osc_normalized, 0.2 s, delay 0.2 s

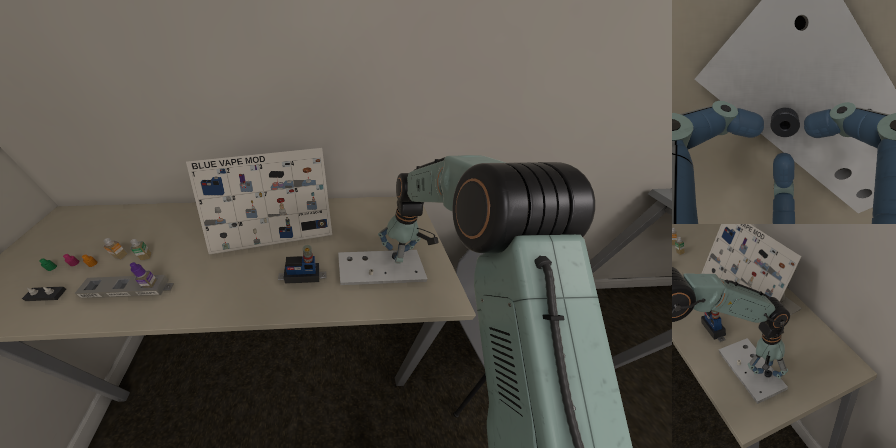R 562 -9 884, -1 0 -100, -31 95 0, 35, tips 0 -26 132, 22 13 132, -22 13 132. Camera 57 207 1498, 73 -3 -69, -4 -100 0

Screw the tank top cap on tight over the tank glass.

[0.001, 0.000, -0.031, 0.000, 0.000, 0.000, 0.49, 0.000, 0.000, 0.000, 0.000, 0.000, 0.000, 0.000, 0.000, 0.000]
